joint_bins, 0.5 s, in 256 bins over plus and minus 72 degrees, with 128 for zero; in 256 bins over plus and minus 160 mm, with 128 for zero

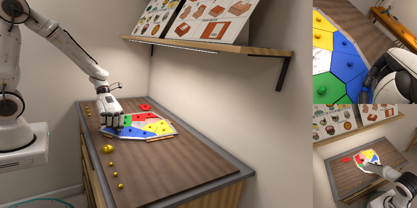R joints -11 5 130 -67 67 104, 484 -60 23, 0 -4 -100, 18 -98 4, 3, tips 24 48 155, 26 80 156, 9 64 89, -14 60 80, -31 59 72. Torso joints 462. Base. Camera 254 -886 482, 46 83 -33, 89 -45 9

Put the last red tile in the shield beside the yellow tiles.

124 128 119 130 137 119 28 128 123 128 127 136 128 128 128 135 128 125 133 128 126 133 128 128 128 128
